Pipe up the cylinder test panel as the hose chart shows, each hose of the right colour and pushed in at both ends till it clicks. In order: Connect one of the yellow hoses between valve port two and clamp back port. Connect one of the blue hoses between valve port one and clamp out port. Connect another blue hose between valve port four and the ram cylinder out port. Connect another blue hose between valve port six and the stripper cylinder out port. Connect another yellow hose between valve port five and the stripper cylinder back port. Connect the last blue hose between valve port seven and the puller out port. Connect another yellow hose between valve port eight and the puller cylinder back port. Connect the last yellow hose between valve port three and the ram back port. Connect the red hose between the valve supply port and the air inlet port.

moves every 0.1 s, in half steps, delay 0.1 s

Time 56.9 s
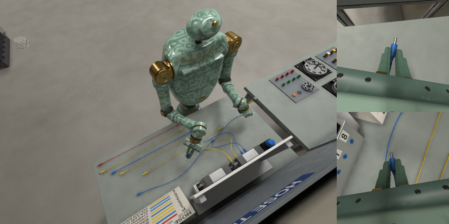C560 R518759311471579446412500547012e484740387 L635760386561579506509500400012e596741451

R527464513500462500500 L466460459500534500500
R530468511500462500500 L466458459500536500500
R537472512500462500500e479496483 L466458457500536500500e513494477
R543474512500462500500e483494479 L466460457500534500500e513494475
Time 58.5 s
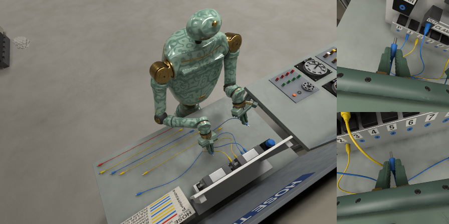C560 R556759315528579445411499454012e475734370 L605725350537579451419501441012e600733426

R515558477 L477474479498522500500
R506520494 L494490494
hold
hold
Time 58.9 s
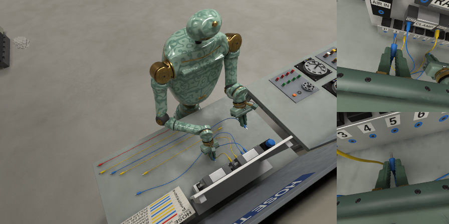C560 R560772310528579445411500454012e477733368 L600720345528579445411500455012e600731421

hold
hold
hold
hold
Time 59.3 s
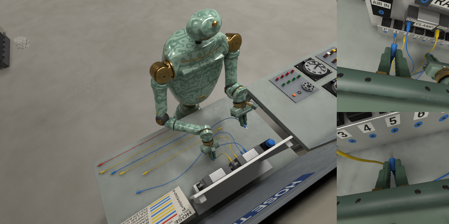C560 R560772310528579445411500454012e477733368 L600720345528579445411500454012e600731421

hold
hold
hold
hold
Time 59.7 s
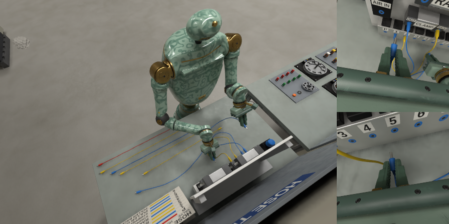C560 R560772310528579445411500454012e477733368 L600720345528579445411500454012e600731421

hold
R524502493
R549506486
R557506481 L500500500
